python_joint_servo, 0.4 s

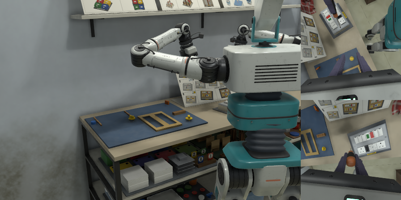R joints 97 17 -77 84 -80 96 63, 467 -4 234, -3 18 -98, 10 -98 -18, 29. L joints 113 69 -87 119 -62 92 -26, 369 230 268, 5 -30 -95, -99 -17 0, 46. Torso joints 393. Base. Camera -1156 515 634, 95 -2 -31, -3 -100 -4
right.servo_j([1.691, 0.290, -1.347, 1.459, -1.389, 1.683, 1.106])
right.gripper.move(0.029)
left.servo_j([1.970, 1.201, -1.512, 2.073, -1.089, 1.598, -0.447])
left.gripper.move(0.046)
torso.move(0.393)
base.move(0.000, 0.000, 0.000)

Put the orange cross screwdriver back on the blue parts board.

right.servo_j([1.443, 0.605, -1.160, 1.682, -1.256, 1.425, 0.926])
right.gripper.move(0.020)
left.servo_j([1.834, 1.084, -1.528, 2.041, -1.046, 1.133, -0.455])
torso.move(0.394)
